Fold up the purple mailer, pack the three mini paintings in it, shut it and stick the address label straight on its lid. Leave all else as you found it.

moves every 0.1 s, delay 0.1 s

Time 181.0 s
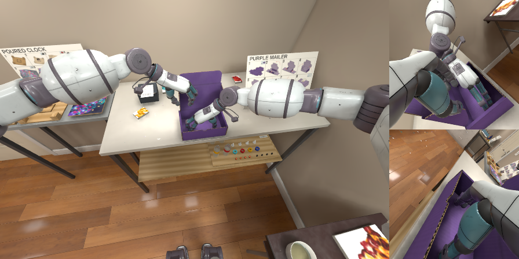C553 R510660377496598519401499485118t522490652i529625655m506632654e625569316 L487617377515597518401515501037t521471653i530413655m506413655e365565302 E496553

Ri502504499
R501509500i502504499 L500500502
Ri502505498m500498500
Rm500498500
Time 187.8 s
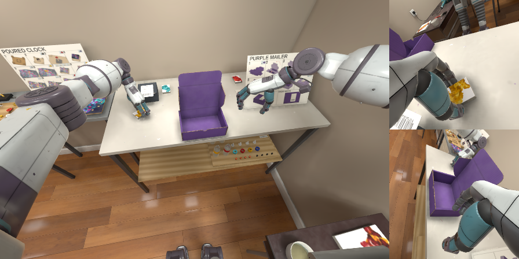C553 R565617370500600500407500536073t522511654i530605655m506605654e660545278 L419661406500600500428500569051t522479654i530408655m506408655e401575324 E496553

Lt500488498i500504499m500501499
Lt501482497i500506498m500504499
Lt501484498i500508499
Lt501484498i499511499m500507499
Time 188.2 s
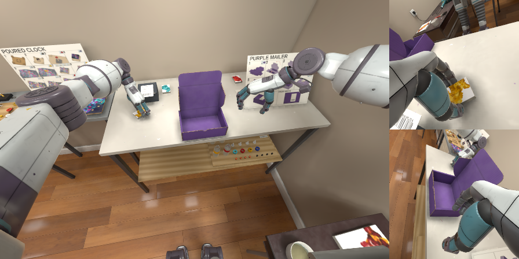C553 R565618370500600500407500536073t522511654i530605655m506605654e660545278 L419661406500600500428500569050t521477653i530407654m506406654e401575324 E496553

hold
L500499500
L500488500
L500473500
L499458500
L500452498e477477495
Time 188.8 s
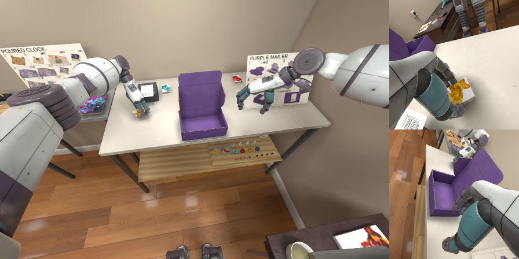C553 R565617370500600499407500536073t522511654i530605655m506605654e660545278 L419656406500600500428500569050t521478653i529408655m506407654e397573322 E496553

L506454492500498500500e471478490
L513462484499496499500e467485483
L519475475499491499500e462493477
L524484470499487499500
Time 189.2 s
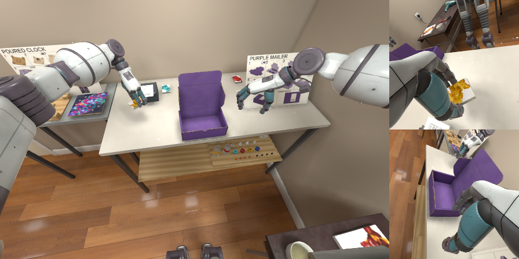C553 R565617370500600500407500536073t522511654i530605655m506605654e660545278 L421637403499600501426499567050t521478653i529408655m506407654e385564318 E496553

L529489464500485499500
L532491460500484498500
L533493458499484498500e466501469
L534494458499484498500e471499472
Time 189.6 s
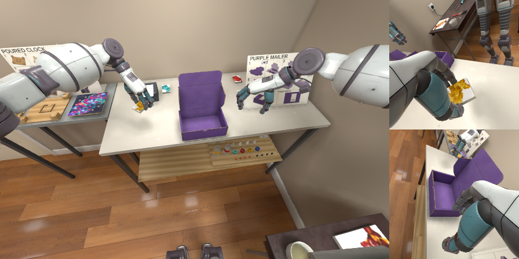C553 R565618370500600500407500536073t522511654i530605655m506605654e660545278 L433631388498600501414498550050t521478653i529408655m506407654e368564305 E496553

L535494461500485498500e476499474
L535494464500485498500e481500478
L537496467499485498500e486500484
L540499470499484498500e491501489
